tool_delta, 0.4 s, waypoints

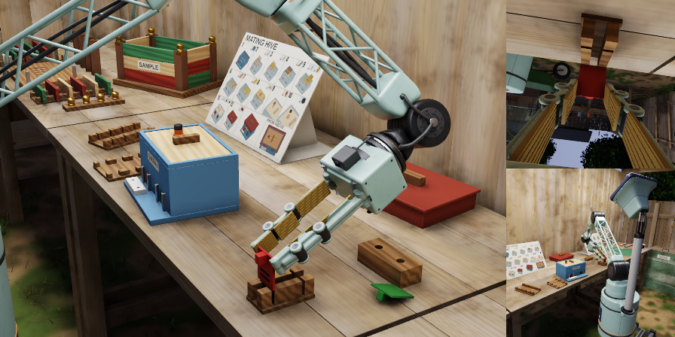R 35 537 997, -75 51 -43, 50 0 -87, 49. Base. Camera 634, 0 37 93, 100 0 0

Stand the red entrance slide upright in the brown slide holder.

R507500504500500501496 B500500500
